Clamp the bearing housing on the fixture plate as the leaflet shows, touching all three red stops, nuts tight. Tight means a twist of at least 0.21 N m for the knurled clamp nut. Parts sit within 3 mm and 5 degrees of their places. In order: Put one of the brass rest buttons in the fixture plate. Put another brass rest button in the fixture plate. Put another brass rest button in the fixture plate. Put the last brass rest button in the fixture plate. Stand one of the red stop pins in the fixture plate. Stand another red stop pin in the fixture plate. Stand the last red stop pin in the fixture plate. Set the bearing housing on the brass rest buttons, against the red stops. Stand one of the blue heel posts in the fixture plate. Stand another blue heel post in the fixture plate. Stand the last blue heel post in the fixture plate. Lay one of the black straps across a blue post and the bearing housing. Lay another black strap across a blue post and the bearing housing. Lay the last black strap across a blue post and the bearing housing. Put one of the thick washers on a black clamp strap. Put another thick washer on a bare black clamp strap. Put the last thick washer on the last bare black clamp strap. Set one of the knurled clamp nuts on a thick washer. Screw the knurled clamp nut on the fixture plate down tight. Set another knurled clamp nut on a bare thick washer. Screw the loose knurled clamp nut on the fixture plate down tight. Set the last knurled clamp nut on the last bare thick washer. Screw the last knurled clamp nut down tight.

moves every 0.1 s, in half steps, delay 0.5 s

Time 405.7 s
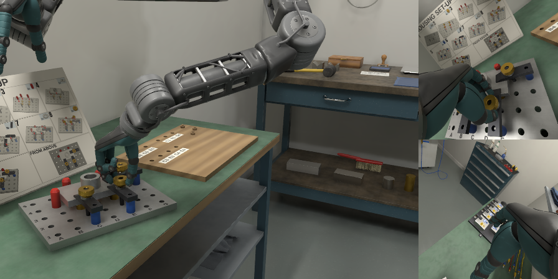C519 R429526417500600500478500402096t515488623i521606624m504606625r487607622e393518512 L453597468500600501588500453028t515476624i524432625m506433625r490460566e551524489

L498498502502616500500r500500497e386462488
L498498500500616498500t499486496r500499497
L498498500500618498500
L498496500500618498500
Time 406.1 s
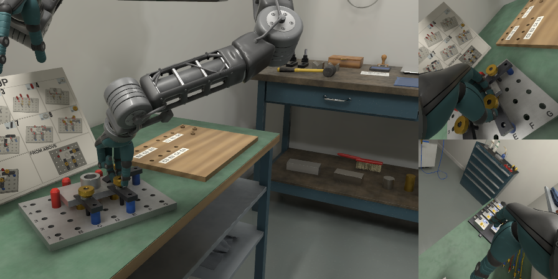C519 R429526417500600500478500403096t515488623i521606624m504606625r487607622e393518512 L453597468500600500544500410024t516473624i523433625m506434624r490460562e538522484

L498496500500608498500t499489498i499506499m500504499r500500499
L498496498498568498500t500496500i500502500m500502500
L498498498498518500500t500501500i500499500m500499500r500500501
L498498498498458500500t500504499i500497499m500497499r500500501e511500495
